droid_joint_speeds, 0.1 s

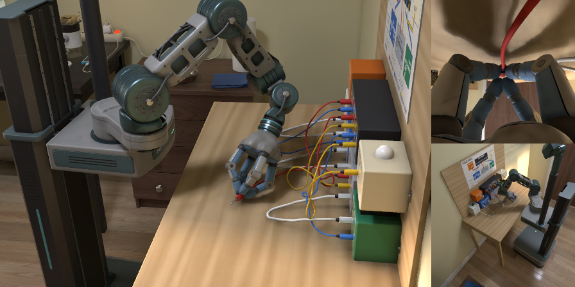R joints 42 -82 48 108 44 61 75, 418 -97 813, -28 -68 -67, 48 -71 52, 6, tips 0 -17 153, 17 0 154, 0 8 150, -9 0 150. Torso joints 555. Base. Camera 676 -1212 1551, -24 85 -47, 97 25 -5

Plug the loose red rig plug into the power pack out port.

[-0.18, -0.35, -0.49, 0.37, 0.21, 0.09, -0.18, 1.00, 0.000, -0.050, 0.040, 0.070, 0.000, 0.065, 0.000, 0.071, 0.060, -0.066, 0.000, 0.060, 0.000, 0.000, 0.000, 0.00]
